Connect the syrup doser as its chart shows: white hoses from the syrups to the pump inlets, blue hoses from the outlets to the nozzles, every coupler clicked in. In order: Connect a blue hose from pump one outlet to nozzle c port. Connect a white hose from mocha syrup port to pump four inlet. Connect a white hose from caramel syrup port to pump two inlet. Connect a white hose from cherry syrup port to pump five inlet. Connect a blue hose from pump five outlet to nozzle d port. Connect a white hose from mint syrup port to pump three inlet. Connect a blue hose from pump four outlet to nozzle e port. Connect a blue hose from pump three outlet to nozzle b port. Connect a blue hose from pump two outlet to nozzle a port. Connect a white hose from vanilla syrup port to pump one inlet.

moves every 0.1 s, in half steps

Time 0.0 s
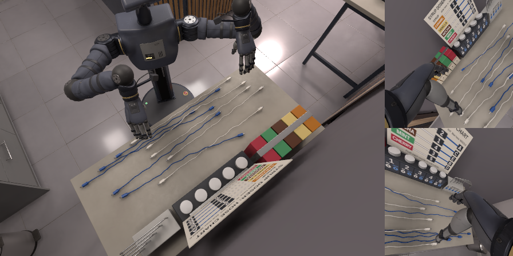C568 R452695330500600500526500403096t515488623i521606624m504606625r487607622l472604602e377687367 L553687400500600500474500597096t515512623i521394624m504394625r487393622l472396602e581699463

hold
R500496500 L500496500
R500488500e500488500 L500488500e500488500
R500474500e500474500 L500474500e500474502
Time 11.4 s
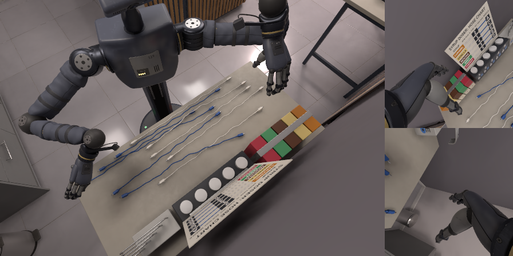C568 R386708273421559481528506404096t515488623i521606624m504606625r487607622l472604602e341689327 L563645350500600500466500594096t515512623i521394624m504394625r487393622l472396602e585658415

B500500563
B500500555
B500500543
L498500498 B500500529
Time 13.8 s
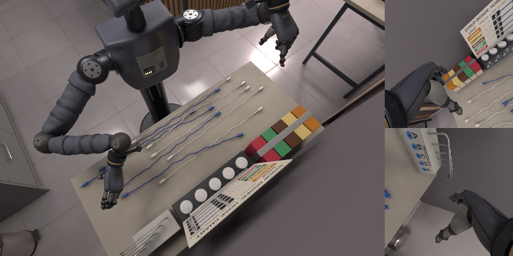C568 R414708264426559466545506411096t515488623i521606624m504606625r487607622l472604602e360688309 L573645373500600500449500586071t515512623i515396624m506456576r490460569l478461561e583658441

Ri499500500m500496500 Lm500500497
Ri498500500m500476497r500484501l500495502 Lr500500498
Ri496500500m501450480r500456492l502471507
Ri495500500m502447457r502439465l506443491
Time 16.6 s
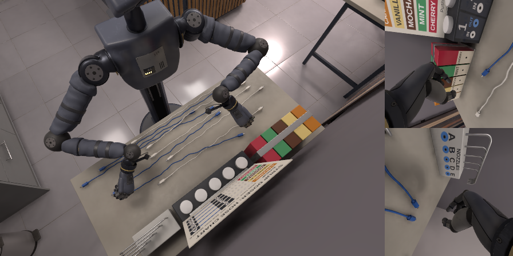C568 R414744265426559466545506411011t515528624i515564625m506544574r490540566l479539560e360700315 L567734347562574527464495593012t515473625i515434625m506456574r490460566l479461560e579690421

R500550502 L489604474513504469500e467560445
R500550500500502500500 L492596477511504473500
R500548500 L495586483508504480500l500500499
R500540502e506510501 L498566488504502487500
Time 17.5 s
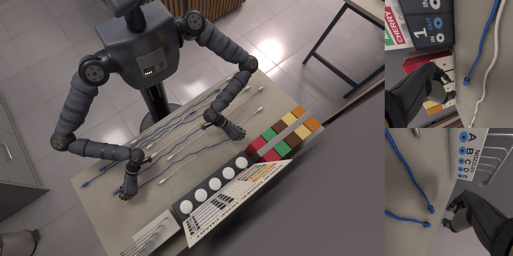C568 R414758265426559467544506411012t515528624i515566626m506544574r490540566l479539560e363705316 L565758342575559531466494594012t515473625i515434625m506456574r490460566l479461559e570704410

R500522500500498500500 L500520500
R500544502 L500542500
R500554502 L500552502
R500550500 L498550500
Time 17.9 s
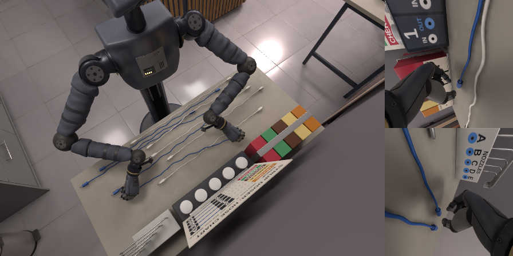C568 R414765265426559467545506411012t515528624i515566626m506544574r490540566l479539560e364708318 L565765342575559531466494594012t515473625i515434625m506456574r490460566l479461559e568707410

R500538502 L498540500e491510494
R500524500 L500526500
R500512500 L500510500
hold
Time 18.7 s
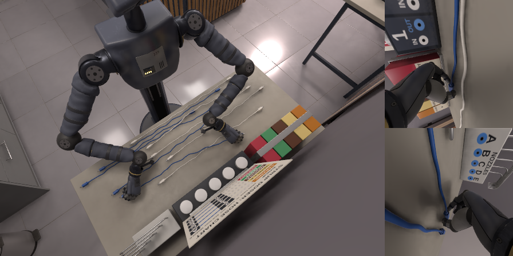C568 R414771265426558466545505411009t515530624i515565626m506543574r490540566l479539560e365711318 L565771342575559530466495594010t515470625i515435625m506456574r490460566l479461559e567709409

Rt500505500 L500502500t500494500i501505500
R498504500t500504500i501494500 Lt500496500i501505500
Rt501504499i501494499r500500499l500500499 L500502502i501506500
Rt501510497i502487496m500500497r500500497l501500498 Lt500493498i501508498m500500499r500500499
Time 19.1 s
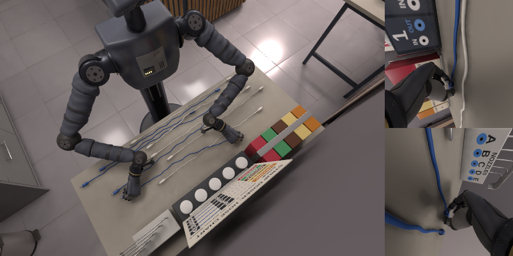C568 R414771265427559466545505411004t515534624i515563626m506543574r490540566l479539559e365711318 L565770342575559530466495594005t515466625i515437626m506456574r490460566l479461559e567709409

Rt502516494i504481493l501500497 Lt501486495i502514495m500500497r500500497l500500497
R498504502t501516494i503482493m500500497r500500497 Lt501484494i503516494l501500497
R498502502t501517494i503481493m500500497r500500497l501500497 L500500502t501486495i502514495m500500497r500500497
R498496502m500500497r500500497 L500494502t502484494i503517494m500500497r500500497l501499498
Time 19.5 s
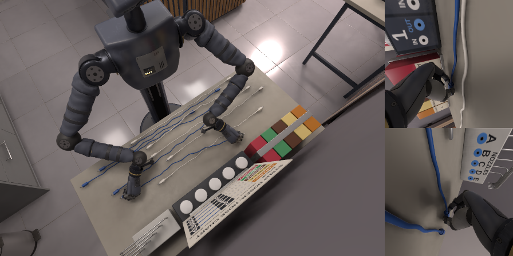C568 R414771265426559466545505411002t515535624i515560625m506544570r490540562l479539556e365711318 L565770342575559530466495594002t516464624i515439625m506456571r490460563l479461556e567709409

R498488502m500500497r500500497l500500498 L500486500t502483494m500500497r500500497l500500498
R500478502t501514495i503485495m500500497r500500497l500500498 L500476500t500489496i502512496m500500497r500500497l500500498
R500470500t500509497i501491497m500500497l500500498 L498472502t499494498i501507498m500500497r500500497l500500498
R500464500t500507498i501493498m500500497r500501498l500501498 L500466500m500500497l500499498
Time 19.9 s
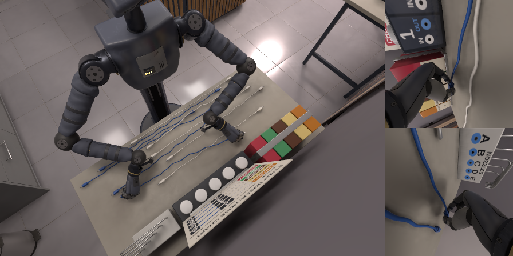C568 R414766265426559466545506411003t516534624i516560625m507544566r491540558l479539553e364709318 L565766342575559530466494594003t516465624i516439625m506456567r491460559l479460553e568707410

R500464500m500500497 L500464500t499492498m500500497r500499498l500499498
R500476500m500501498r499501499l500501499 L500476500m500500497
Rm500501498r499501499l500501499 L500492500
Lm500499499r499499499l500499499
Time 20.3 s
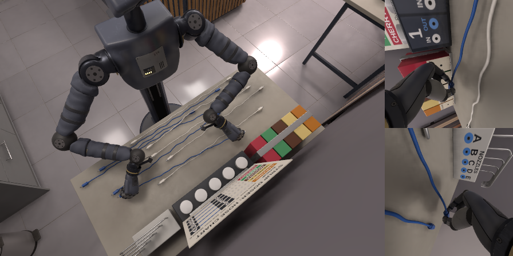C568 R414762265427559466545506411004t516534624i516561625m507545563r490541557l478541552e363707317 L565761342575559530466494594003t516465624i515439625m507456563r491459558l479459552e569706410

hold
R500500500r500502499l500501499
Lr500499499
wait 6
R500498500 L500498500
R500488500 L500488500500504500500
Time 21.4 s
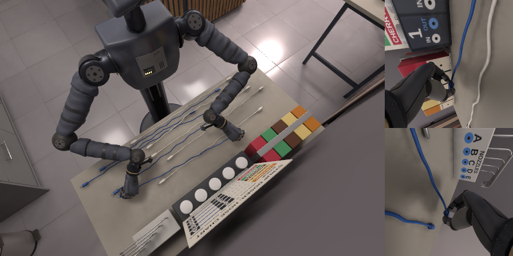C568 R414762265426559466545506411004t516534624i516561625m507545563r490543556l478542551e363707317 L565761342575559530466494594003t516465624i515439625m507455563r490458556l478458551e569706410

R500478500 L498476500500508500500
R502474500498498500500 L496472501498518500500
R504474499498496500500 L494472501498528502500
R508470499498492502500e494482491 L492468501500534502500e526464532
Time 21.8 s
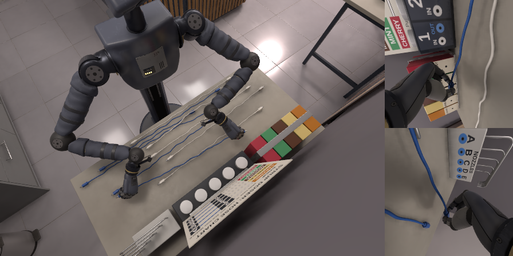C568 R415757265427558465547505412004t516534624i516561625m507545563r490543556l478542551e362705317 L564756342578559520479495598003t516465624i515439625m507455563r490458556l478458551e573702414

R509468496499488504500 L489464498498536500500e524462532
R511468494497484505500 L484464493498536500500e522464532
R515468495497480505500 L480466492498536502500
R517470495495474507500 L477468486498536502500r500499500
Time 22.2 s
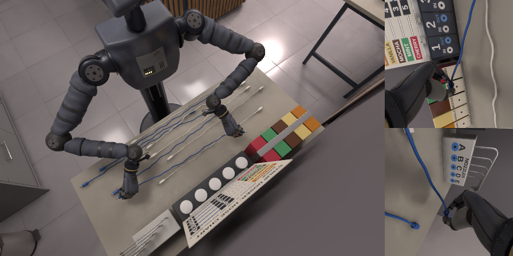C568 R417749263430555455556505418004t516534624i516561625m507545563r490543556l478542551e360701315 L561748339580560498506496600003t516465624i515439625m507455563r490458556l478458551e578694421

R519474492493468507500 L476470482498536502500
R521478490493466505500 L479474477498534502500
R521482490493464505500t499509497i501492497 L481480473498532502500t499491497i501508498
R519486490493464505500t499508498i501492498 L483486473498528500500t499492497i501507498
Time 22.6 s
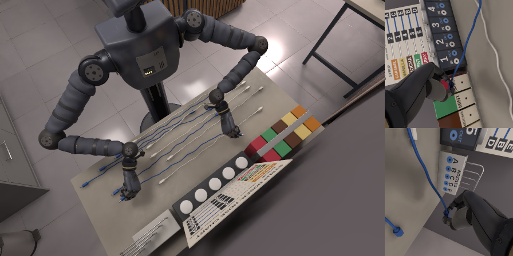C568 R422744261440549436575505434004t516534624i516560625m507545563r490543556l478542551e356696316 L556743334576561477531497595003t516465624i515438625m507455563r490457556l478458551e580689425

R517490491493464503500t499509497 L481488477498526500500
R517494491494464503500 L478490482500524502500
R517494491494462501500t500509497 L477494484500522502500
R516496489496462501500t500507498 L475496486498522500500e504488499
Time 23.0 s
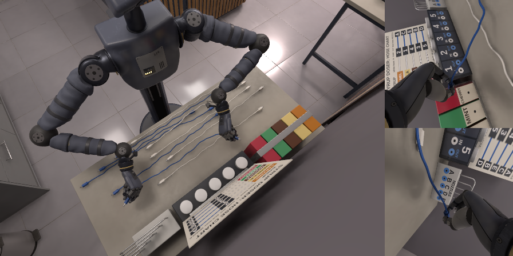C568 R427742258459544420590504456003t515535624i515561626m507545563r490543556l478542551e350691318 L551741329570561464548497588003t516465624i515438625m507455563r490457556l478458551e581687425

R516498489498462498500t500509498i502489497 L475498488498520500500
R516500489500462498500t500511497i502488496 L476500490498520502500
R514502487502462498500t501513495i502486495 L476502492500520502500
R512502488502464498500t501514495 L478504492500518500500
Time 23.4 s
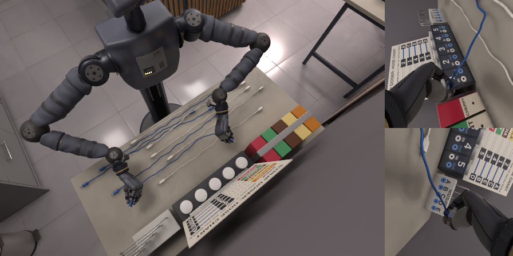C568 R431742255483544412598503483003t515535624i516560625m507545562r490543556l478542551e346685320 L546741326564561453560498580003t515465624i515438625m507455563r490457556l478458551e581685425

R514502487504464497500t501515495i502485495 L478504490498516500500
R514504487506462497500i503486495 L481506485498516502500
R514506485508462499500t501513496i502488496 L485508485500516502500
R514508485510464500500t501515495i503486495 L487510484500516502500
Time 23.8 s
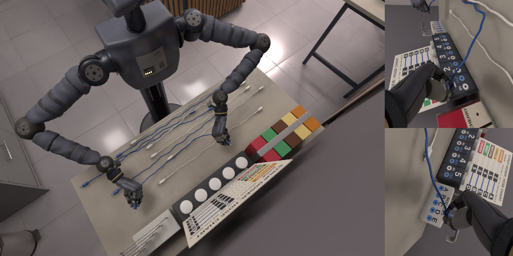C568 R435743252508547412599502510003t515535624i516560625m507545562r490543556l478542551e343681322 L541742323557561445570499572003t515465624i515438625m507455563r490457556l478458551e581686424

R514508485510464500500t501513496i502487496 L487512484498514500500
R514510485510464500500t500507498i501493498 L489514484498514500500
R512514486513464502500 L491516483500514500500
R511514484513464504500e521518484 L495516483500512500500
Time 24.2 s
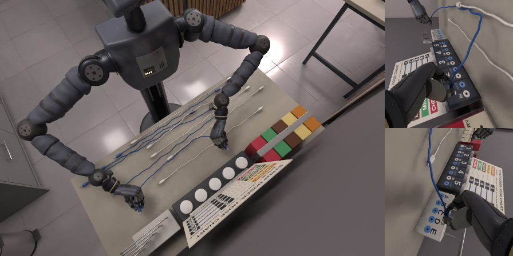C568 R439746249530554421593501536003t515534624i516561626m507545562r490543556l478542551e345683320 L539745319551561439577500564003t515465624i515438625m507455563r490457556l478458551e580686422

R513516483513464504500e529526480 L495520485500512502500
R514520485511470504500 L497524484500512502500
R514520485509476504500 L499524484500510500500
R512524486505486503500 L503528485
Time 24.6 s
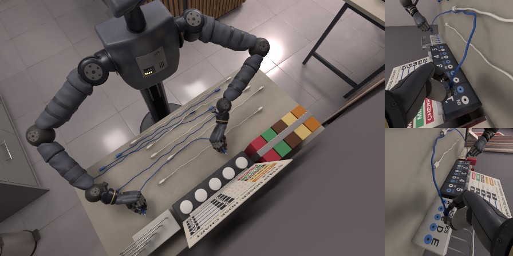C568 R442750246545560434582500557004t515534624i516561626m507545562r490543556l478542551e352688315 L538750316546561435582500557003t515465624i515438625m507455563r490457556l478458551e580688419

R510526488 L506528487
R507518495 L503518493
R504506499500500500500
L500500500
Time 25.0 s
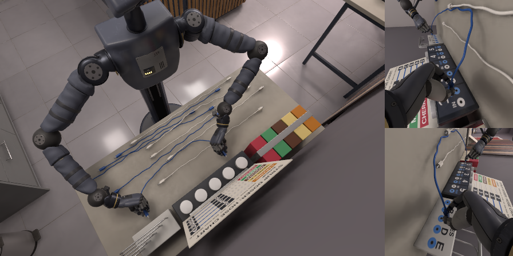C568 R444754245546561436581500558004t515534624i516561626m507545562r490543556l478542551e355691314 L538754314545561435582500557003t515465624i515438625m507455563r490457556l478458551e579690418

hold
hold
hold
hold
hold
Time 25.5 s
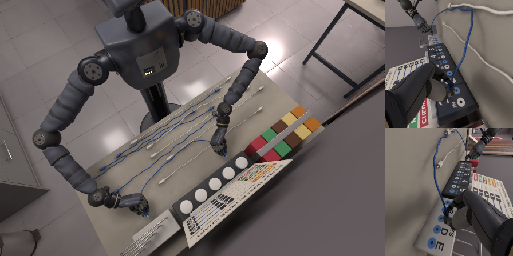C568 R444754245546561436581500558004t515534624i516561626m507545562r490543556l478542551e355691314 L538754314545561435582500557003t515465624i515438625m507455563r490457556l478458551e579690418

R503514495502500502500 L502514498
R508528490505498503500 L505530493500500502500
R512528490505498503500 L508530486
R514520487 L509520484
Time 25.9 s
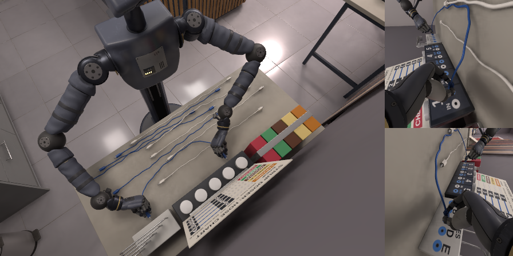C568 R445759243546564438581500559004t515534624i516561626m507545562r490543556l478542551e359694312 L540759311545562435582500557003t515465624i515438625m507455563r490457556l478458551e577694417

R512510488 L508510486
R508502490 L506502491t500493498
R506498489 L508498488
R508500488 L510498488
